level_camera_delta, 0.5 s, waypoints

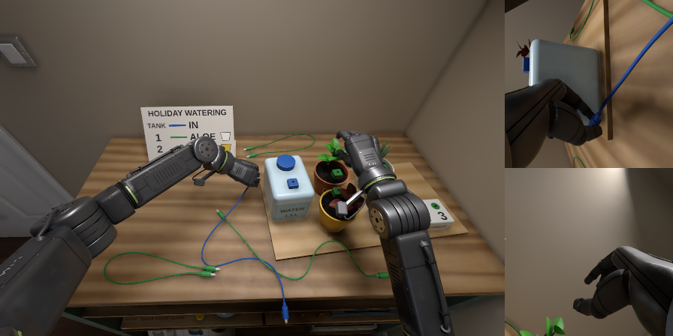R 203 356 399, -5 53 85, -21 -84 51, 15, tips 12 20 105, 13 58 105, 5 37 62, -8 34 56, -18 33 50. L 0 552 448, 30 82 49, -85 0 53, 3, tips 13 -28 105, 13 -50 106, 6 -37 55, -8 -34 50, -18 -34 45. Base. Head -1 48. Camera 608, 0 74 67, 100 0 0

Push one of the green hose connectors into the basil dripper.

R500500500500500500499t500500500i500500500m500500500l500500500 L499498500500500500497t501492497i501508498m500500499r500499499l500500499 B500500500
